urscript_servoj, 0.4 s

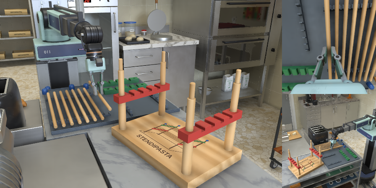R joints -7 88 72 72 -2 -76 8, 696 76 66, 21 -1 -98, -2 -100 0, 11. Torso joints 701. Base. Camera 1680 -160 437, -86 37 -36, 40 92 0
servoj([-0.1277, 1.5329, 0.072, 0.072, -0.0332, -1.3214, 0.1476])
rq_move(227)
set_torso([0.701])
set_base([0.000, 0.000, 0.0000])

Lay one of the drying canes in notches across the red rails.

servoj([-0.1422, 1.6677, 0.096, 0.096, 0.0139, -1.3930, 0.1123])
rq_move(255)
set_base([0.000, 0.000, -0.0002])
